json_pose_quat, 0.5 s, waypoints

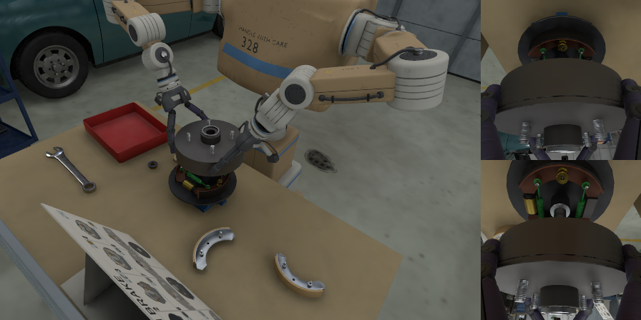R 359 -76 195, 0 50 -86, -100 1 1, 126, tips 0 -77 145, 0 78 145. L 360 67 198, -1 -50 -87, 100 0 -1, 126, tips 0 76 145, 0 -76 145. Base. Camera 891 431 744, -64 -40 -65, -59 80 8
{"right": {"position": [0.359, -0.076, 0.195], "rotation": [0.181, -0.677, 0.688, 0.188], "gripper": 0.126, "thumb": [0.000, -0.077, 0.145], "index": [0.000, 0.078, 0.145]}, "left": {"position": [0.360, 0.067, 0.198], "rotation": [0.179, 0.682, 0.685, -0.184], "gripper": 0.126, "thumb": [0.000, 0.076, 0.145], "index": [0.000, -0.076, 0.145]}, "base": [0.000, 0.000, 0.000]}

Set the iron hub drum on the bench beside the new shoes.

{"right": {"position": [0.359, -0.052, 0.206], "rotation": [0.193, -0.679, 0.680, 0.196], "gripper": 0.123, "thumb": [0.000, -0.031, 0.151], "index": [0.000, 0.009, 0.148]}, "left": {"position": [0.360, 0.060, 0.207], "rotation": [0.196, 0.681, 0.678, -0.195], "gripper": 0.121, "thumb": [0.000, 0.030, 0.151], "index": [0.000, -0.008, 0.147]}, "base": [-0.020, 0.103, 0.235]}
